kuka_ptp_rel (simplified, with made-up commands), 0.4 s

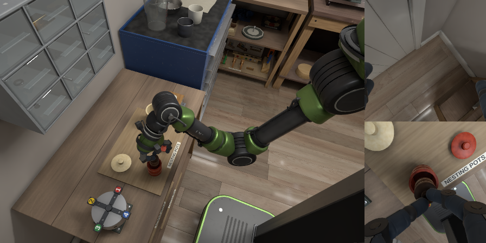R joints -20 18 117 -155 105 -29, 503 -21 887, -3 -5 -100, -46 -88 5, 18, tips 0 -4 143, 12 10 147, -12 52 147. L joints 54 24 97 44 -97 94, 492 645 856, 28 28 -92, 78 -63 4, 126, tips 0 75 145, 12 -74 147, -12 -74 147. Torso joints 502. Camera 323 274 1572, 17 -56 -81, -93 -37 6

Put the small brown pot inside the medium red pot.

R: PTP_REL {A1 0.09, A2 0.19, A3 0.09, A4 0.09, A5 0.28, A6 0.06}
R: GRIP(3.7)
